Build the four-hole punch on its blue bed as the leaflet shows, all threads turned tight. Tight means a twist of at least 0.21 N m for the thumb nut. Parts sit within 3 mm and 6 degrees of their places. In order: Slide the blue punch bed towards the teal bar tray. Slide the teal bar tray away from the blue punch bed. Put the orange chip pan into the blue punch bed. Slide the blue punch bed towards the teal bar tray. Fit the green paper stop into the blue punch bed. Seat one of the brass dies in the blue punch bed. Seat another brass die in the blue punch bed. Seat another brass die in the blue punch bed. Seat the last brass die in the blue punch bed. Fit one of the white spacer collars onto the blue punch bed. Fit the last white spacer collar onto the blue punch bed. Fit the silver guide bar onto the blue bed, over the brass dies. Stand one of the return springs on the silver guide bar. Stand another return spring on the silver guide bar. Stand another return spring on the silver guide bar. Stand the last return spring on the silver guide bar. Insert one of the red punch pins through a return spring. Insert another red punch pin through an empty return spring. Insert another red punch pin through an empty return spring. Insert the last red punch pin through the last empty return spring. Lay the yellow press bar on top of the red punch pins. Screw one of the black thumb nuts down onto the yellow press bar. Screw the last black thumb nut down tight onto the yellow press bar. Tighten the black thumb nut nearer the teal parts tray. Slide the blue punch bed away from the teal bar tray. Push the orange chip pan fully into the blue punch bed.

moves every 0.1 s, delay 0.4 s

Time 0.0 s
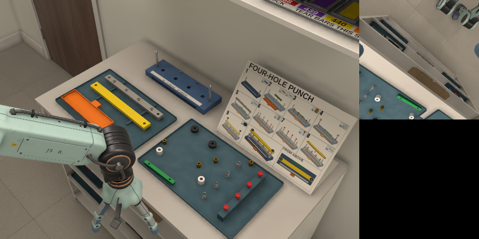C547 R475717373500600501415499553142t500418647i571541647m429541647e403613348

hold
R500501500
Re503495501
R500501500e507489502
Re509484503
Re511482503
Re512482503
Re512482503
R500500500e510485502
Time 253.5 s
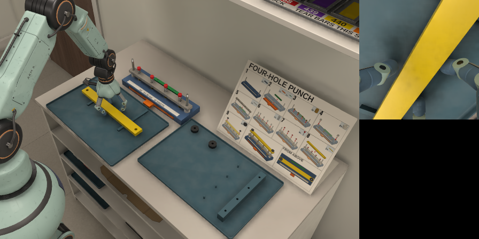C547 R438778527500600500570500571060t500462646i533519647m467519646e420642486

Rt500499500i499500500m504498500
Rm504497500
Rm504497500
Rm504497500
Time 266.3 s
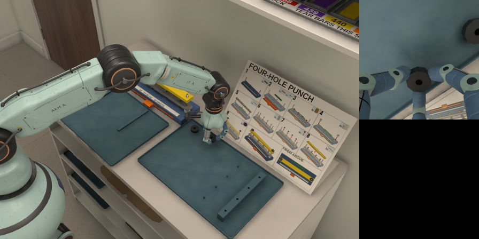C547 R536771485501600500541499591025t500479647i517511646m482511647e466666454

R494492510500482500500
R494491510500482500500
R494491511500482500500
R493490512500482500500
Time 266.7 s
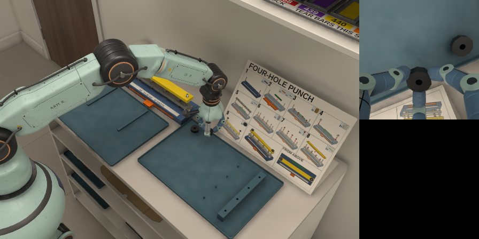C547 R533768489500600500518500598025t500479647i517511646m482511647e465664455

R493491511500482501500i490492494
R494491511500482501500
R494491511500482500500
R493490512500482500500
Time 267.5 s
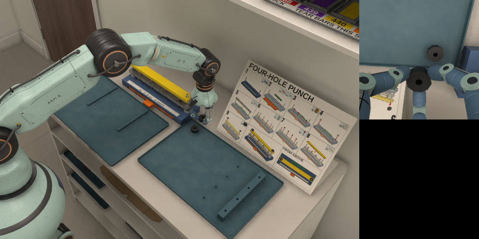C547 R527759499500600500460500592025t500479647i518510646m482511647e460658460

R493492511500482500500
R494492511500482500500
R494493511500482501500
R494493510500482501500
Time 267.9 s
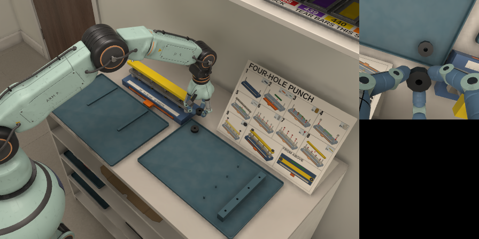C547 R524755504500600500436500577025t500479647i518510646m482510647e458656462

R494493510500482500500
R494493510500482500500
R494494510500482500500
R495493510500482500500i489493495m511491495
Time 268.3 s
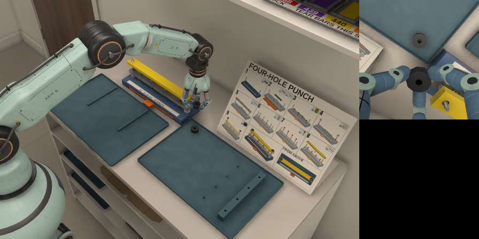C547 R522753508500600500420500559025t500479647i518510646m482510647e456655463

R495493509500482500500
R495494509500482500500
R495494509500482500500
R495494509500482500500
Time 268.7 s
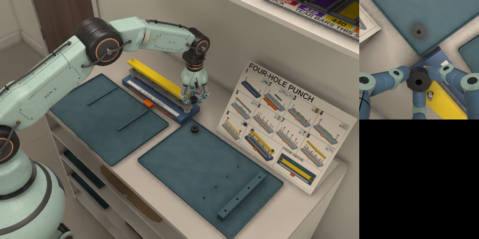C547 R519749513500600500405500532025t500479647i518510646m482510647e454654466

R495494508500482500500
R496495507500482500500
R496495507500482500500
R496495507500482500500
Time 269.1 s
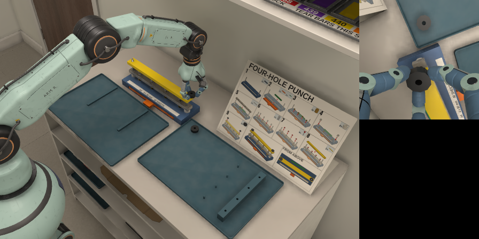C547 R517746517500600500400500504025t500479647i517510646m482510647e452653467

R496496506500482500500i490493495m513492494
R496498506499484500500
R497506505500490500500
R498512504
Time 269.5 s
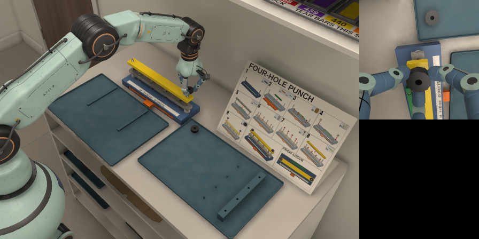C547 R515744520500600500403500476025t500479647i517510646m482510647e451652468

R499509502
R500503501
hold
hold
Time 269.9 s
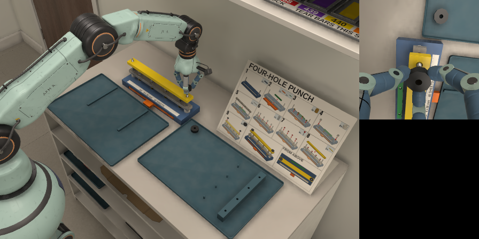C547 R514746522500600500408500461025t500479647i518510646m482510647e451654470

R500503499
R500506498500500501500
hold
hold
hold
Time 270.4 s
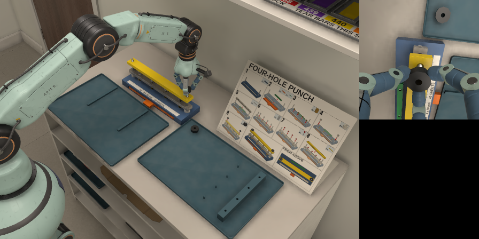C547 R514747523500600501408501461025t500479647i518510646m482510647e451654470

R500502500
R500504500
R500505500
R500506500
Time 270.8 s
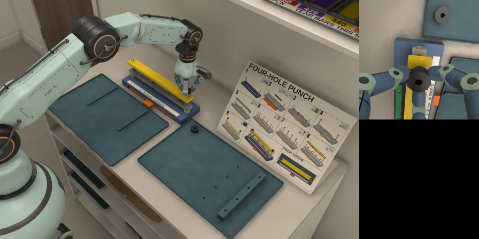C547 R513749522499600500408500461025t500479647i518510646m482510647e451655470

R500506500
R500505500
R500500500i489492494m513491493
Rt500512495i488491493m514490492
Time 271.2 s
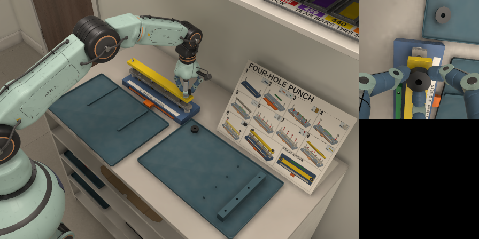C547 R514750522499600500408500461025t500479647i518510646m482510647e452656470

hold
hold
Rm514491493
hold
Ri488492494m513491493
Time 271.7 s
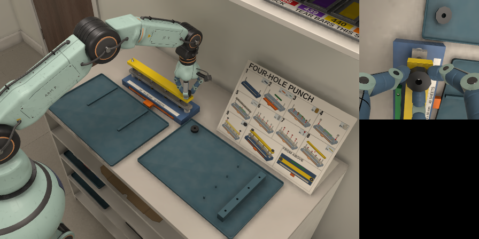C547 R514751522500600501408500461025t500479647i518510646m482510647e452656470

R500500500500514500500t500510496i490493495m511492494
R500500500500536500500
R500500500499550500500
R499500500499553500500t500511495i489493494m512491494
R499500499500553500500t500513495i487492494m514490493
R499500499500552500500t500514494i485492492m515489492
R499500499500553500500t500515494i485491492m516489491
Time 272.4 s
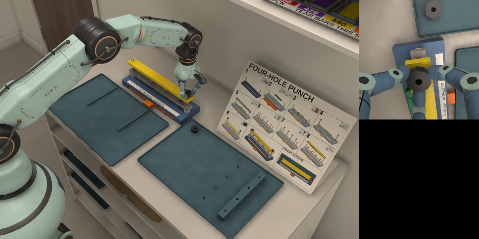C547 R514751522500600501400500497025t500479647i518509646m482510647e452656470

R499500499500554500500
R499500499500554500500
R499500499500554500500
R499500499500554500500
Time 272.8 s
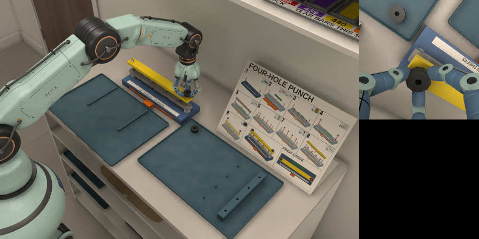C547 R514751522500600500436500577025t500479647i517510646m482509647e452656470

R499500500500554501500
R498500500500554501500
R498500500500553500500
R498500500500553500500
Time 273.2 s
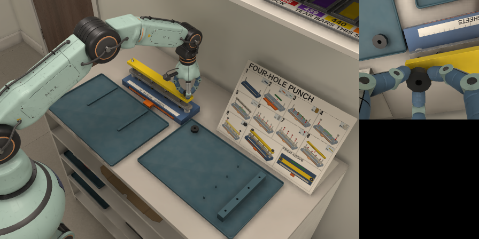C547 R514751522500600500513500599025t500480647i517510646m482510647e452656470

R498500500500553500500
R499500500500554500500
R499500500500553500500
R499500500500554500500
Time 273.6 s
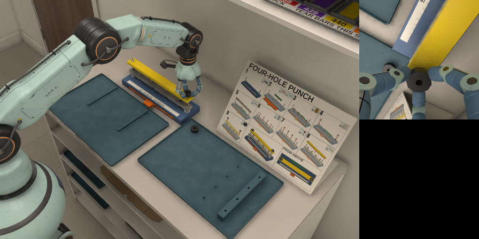C547 R514751522500600500575500566025t500480647i517510646m482510647e452657470

R499500500500555500500
R499500501500555499500
R499500501500553499500
R499500500500552500500
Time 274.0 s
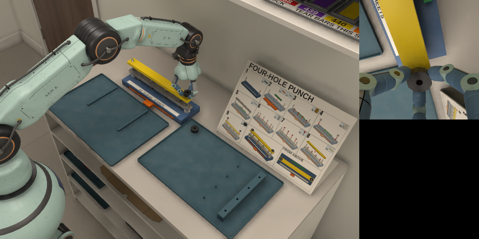C547 R514752522499600500600501491025t500480647i518511646m482511647e452657470

R499500500500553500500
R499500500500554500500
R499500500500554499500
R499501500500554499500
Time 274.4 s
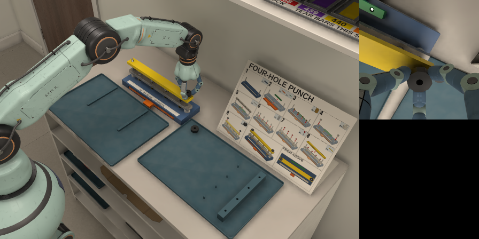C547 R514752522499600500561500421025t500480647i518510646m482511647e452657470

R500501500500554500500
R500500500500540500500
R500500500500517500500
Rt500512495i486493493m513490493
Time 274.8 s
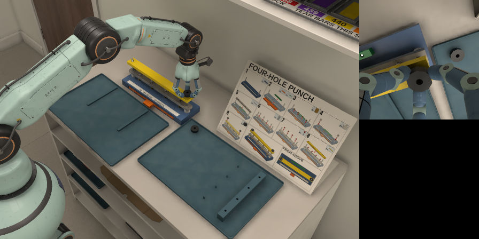C547 R514752522500600500485500401025t500480647i519510646m483510647e452656470

Rt500510496i489494495m510491495
Rt500509496
Rt500505498i495497498m505496498
R499501500500499500500t500501500i501500500m501500500
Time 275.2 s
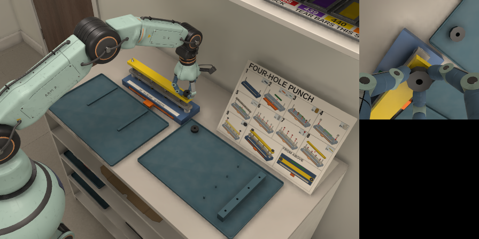C547 R514752522499600501442500419025t500480647i519510646m483510647e452656470

R500501500500484500500t500498500i502501500m498501500
R500501500500463500500t500496500i503502500m496502500
R500500500500451500500t500495499i504502499m495503499
R500499500500447500500i504502500
R500500500500446500500i502501500m498501500
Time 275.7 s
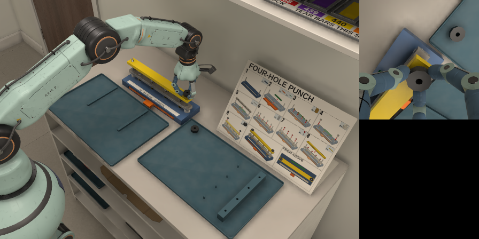C547 R513752522499600501445500416028t500478647i520510647m482511647e452656470

R500500500500446500500i500501500
R500500500500446500500t500501500i499500500
R500500500500447500500
R500500500500447501500
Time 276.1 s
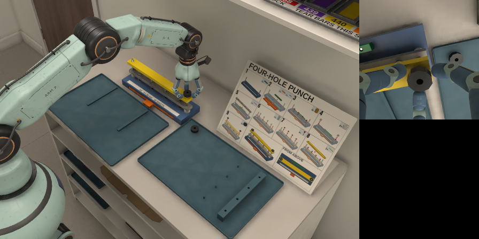C547 R513752522499600500526500403038t500473646i524513646m477513646e452656470

R500500500500446501500
R500500500500447500500
R500500500500446500500
R500500500500446500500
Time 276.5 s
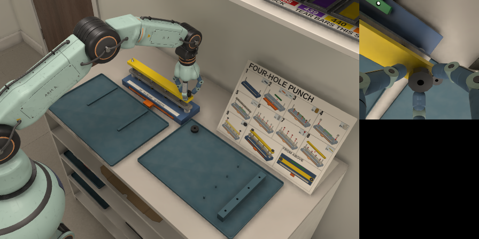C547 R513752522500600500583500444037t500474646i523513646m477513647e452656470

R500500500500447500500
R500500500500447500500
R500500500500448501500
R500500500500446501500
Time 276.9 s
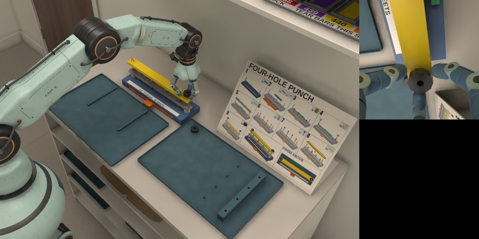C547 R513752522499600500597500524037t500474646i523513646m477513647e452656470

R500500500500446500500
R500500500500447500500
R500500500500448500500
R500501500500447500500
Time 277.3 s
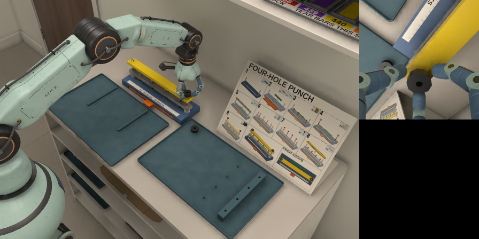C547 R513752522499600500540500592037t500474646i523513646m477513647e452657470

R500500500500446500500
R500500500500447500500
R500500500500446500500
R500500500500446500500
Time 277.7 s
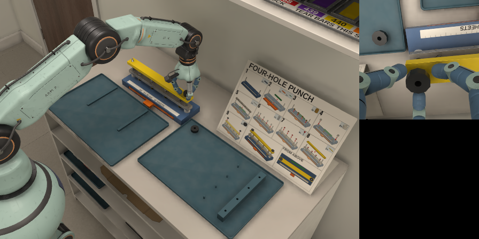C547 R513752522499600500460499592037t500474646i523513646m477513647e452656470

R500500500500446500500
R500500500500447500500
R500500500500446500500
R500500500500460500500
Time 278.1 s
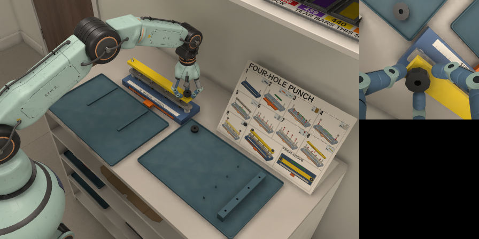C547 R513752522499600500406499534037t500474646i523513646m477513647e452657470

R500500500500483500500
hold
hold
hold
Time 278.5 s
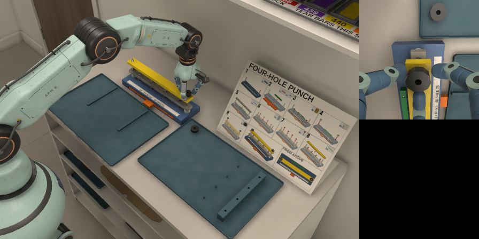C547 R513752522499600500406499467037t500474646i523513646m477513647e452657470

R501499500t500504500i496498500m505497500
hold
Rt500504500m505497499
Rt500504500i496498500m505497499
Rt500499500m501500500
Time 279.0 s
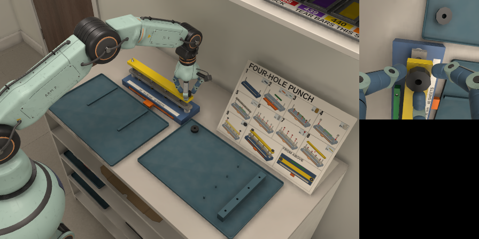C547 R513752522499600500409499459036t500474646i523513646m477513647e452657470

Rt500504499i495497498m506497498
Rt500509496i489494494m512493494
Rt500510496
R500500500500503500500i490494495
R500500500500522500500
R500499500500543500500m511492494
R500499499500552500500t500509496i489494495m511491494
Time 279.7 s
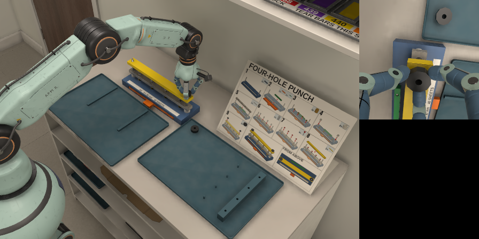C547 R514752522499600500409499460026t500479646i518511646m483510646e452657470

R500500499500553500500t500511496i487493494m513490493
R500500499500554500500t500512495i486492493m515490492
R500499499500555500500
R500500499500555500500
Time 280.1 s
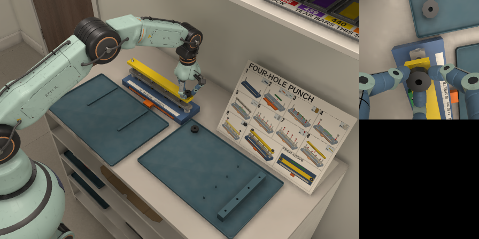C547 R514752522499600500400499502025t500479646i518510646m483511646e452657470

R500500499499554500500
R500499499499554500500
R500500499500554500500
R500500499500553500500m514488492
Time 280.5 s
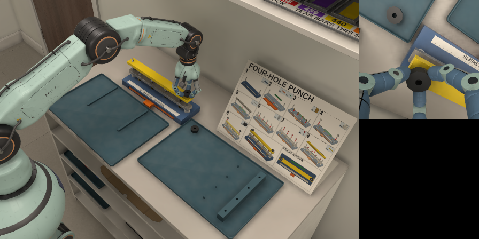C547 R514752522499600501442499581025t500479646i518511646m483511646e452656470

R499499499500554500500
R499499500500554500500
R499500499500554500500
R499500499500554500500
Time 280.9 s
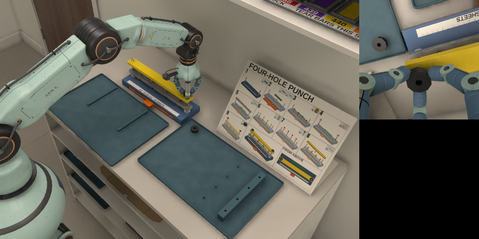C547 R514752522499600500509500600025t500480646i518511646m483511646e452657470

R499499500500554500500
R499499500500553500500
R499500500500553500500
R499500500500553500500
